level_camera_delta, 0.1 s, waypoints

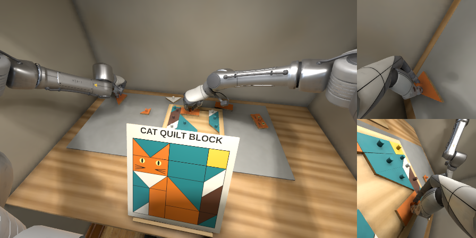R 59 491 555, -7 93 36, -99 -2 -15, 1, tips 16 37 134, 17 61 136, 7 49 68, -11 46 60. L -345 507 699, -36 93 12, -33 0 -94, 1, tips 16 -37 135, 17 -61 136, 7 -47 80, -11 -43 71. Base. Camera 543, 0 71 70, 100 0 0

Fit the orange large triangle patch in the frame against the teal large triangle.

R499501501500500500499t500500500m500499500r500499501 L500501500500500500499t501491497i502508497m500500495r500500496 B500500500
